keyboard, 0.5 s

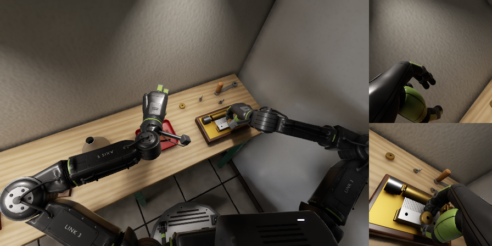R 276 709 412, -1 100 4, -22 -4 97, 20, tips 15 29 124, 24 65 125, 6 64 125, -10 42 56, -22 41 51. L -21 588 409, 1 76 65, -7 65 -76, 42, tips 15 -19 124, 24 -75 126, 6 -75 125, -10 -40 66, -22 -39 59. Base. Camera 799, 9 87 48, 99 -10 0

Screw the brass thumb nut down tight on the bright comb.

R> a2 f3 s4 k1 e62 x15 L> a1
